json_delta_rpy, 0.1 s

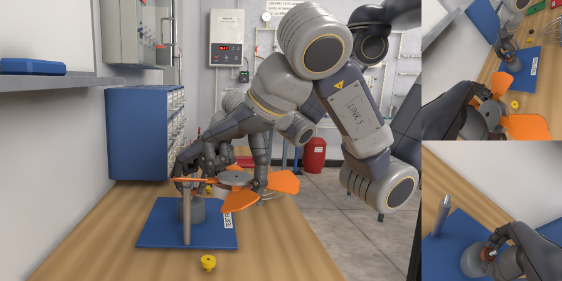R 571 4 88, -1 0 -100, 100 1 -1, 22, tips 17 29 124, 25 67 125, 5 66 125, -10 41 57, -21 40 52. L 484 259 197, 0 0 -100, -71 70 0, 62, tips 15 -8 124, 24 -85 126, 6 -86 125, -10 -43 56, -22 -42 51. Base. Camera 521 693 359, 1 -98 -21, -100 -1 2

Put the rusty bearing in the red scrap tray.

{"right": {"position": {"x": -0.1, "y": -0.2, "z": 0.7}, "rotation": {"roll": 0.0, "pitch": 0.1, "yaw": 11.2}, "grip": 0.08}, "left": {"grip": 0.49}}
